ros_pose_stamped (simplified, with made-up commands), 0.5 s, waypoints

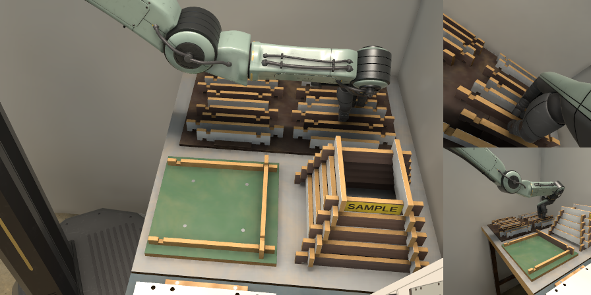R 711 -172 43, 0 0 -100, 54 84 0, 0, tips 20 42 149, 21 70 150, 8 52 89, -14 49 80. Base. Camera 160 -864 818, 22 65 -73, 94 -34 -2
pose: {position: {x: 0.7106, y: -0.1718, z: 0.0431}, orientation: {x: -0.284, y: -0.959, z: -0.002, w: 0.001}}
gripper: {position: 0.0000}
thumb: {thumb_x: 0.0196, thumb_y: 0.0424, thumb_z: 0.1489}
index: {index_x: 0.0214, index_y: 0.0703, index_z: 0.1501}
middle: {middle_x: 0.0082, middle_y: 0.0521, middle_z: 0.0895}
ring: {ring_x: -0.0136, ring_y: 0.0486, ring_z: 0.0798}
base: {forward: 0.0000, left: 0.0000, turn_left: 0.000}

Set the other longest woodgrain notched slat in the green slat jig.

pose: {position: {x: 0.7001, y: -0.1717, z: 0.0802}, orientation: {x: -0.284, y: -0.959, z: -0.002, w: 0.001}}
thumb: {thumb_x: 0.0205, thumb_y: 0.0537, thumb_z: 0.1455}
index: {index_x: 0.0227, index_y: 0.0596, index_z: 0.1467}
middle: {middle_x: 0.0082, middle_y: 0.0511, middle_z: 0.0855}
ring: {ring_x: -0.0136, ring_y: 0.0486, ring_z: 0.0759}
